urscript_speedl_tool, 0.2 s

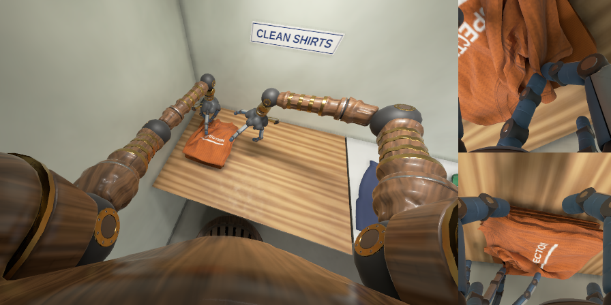R 117 746 574, -24 97 8, -78 -15 -61, 174, tips 0 -55 177, 60 0 179, 0 139 161, -137 0 162. L -123 812 718, -2 99 -10, -97 0 22, 0, tips 0 25 176, 116 0 177, 0 9 174, -116 0 177. Base. Head 5 60. Camera 1734, 0 87 50, 100 0 0

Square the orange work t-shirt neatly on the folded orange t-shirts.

speedl(in_tool([0.000, 0.000, 0.000, 0.00, 0.00, 0.00]), a=5) # right
rq_move(27) # right
set_thumb([0.000, 0.000, 0.000]) # right
set_index([0.000, 0.000, 0.000]) # right
set_middle([0.000, 0.000, 0.000]) # right
set_ring([0.000, 0.000, 0.000]) # right
speedl(in_tool([-0.007, 0.029, 0.016, 0.01, 0.05, 0.00]), a=5) # left
rq_move(255) # left
set_thumb([0.000, 0.000, 0.000]) # left
set_index([0.000, 0.000, 0.000]) # left
set_middle([0.000, 0.000, 0.000]) # left
set_ring([0.000, 0.000, 0.000]) # left
set_base([0.000, 0.000, 0.00])
set_head([0.00, 0.00])
